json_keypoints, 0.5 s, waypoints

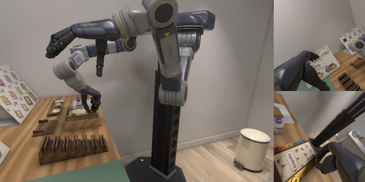R 429 -83 85, 0 1 -100, -100 -4 0, 9, tips 14 33 124, 24 56 125, 6 58 125, -10 43 56, -22 42 51. L 599 178 338, 20 -45 -87, -73 52 -44, 96, tips 15 12 123, 21 -106 124, 4 -106 125, -13 -107 122, -28 -104 102. Base. Camera 781 568 371, -69 -67 -25, -70 71 2
{"right": {"points": [428.2, -83.9, 205.3, 443.0, -82.5, 85.3, 414.4, -83.8, 85.2], "thumb": [13.9, 33.3, 123.9], "index": [24.3, 56.1, 125.3], "middle": [6.4, 57.9, 125.0], "ring": [-9.7, 43.2, 55.8], "little": [-21.9, 41.5, 51.1]}, "left": {"points": [574.2, 232.3, 441.9, 556.0, 208.0, 312.2, 641.2, 148.1, 363.3], "thumb": [15.0, 12.0, 123.1], "index": [21.1, -105.6, 124.2], "middle": [4.0, -106.2, 125.3], "ring": [-12.6, -106.9, 121.5], "little": [-28.1, -104.4, 102.2]}, "base": [0.0, 0.0, 0.000]}

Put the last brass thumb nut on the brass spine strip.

{"right": {"points": [429.7, -85.1, 208.8, 440.3, -83.9, 88.8, 420.3, -84.8, 88.7], "thumb": [17.0, 47.2, 119.3], "index": [22.2, 47.9, 122.2], "middle": [6.2, 53.0, 123.1], "ring": [-9.8, 43.4, 55.6], "little": [-21.5, 41.6, 51.1]}, "left": {"points": [574.7, 231.9, 442.0, 556.5, 207.7, 312.2, 641.6, 147.8, 363.3]}, "base": [0.0, -0.1, 0.000]}
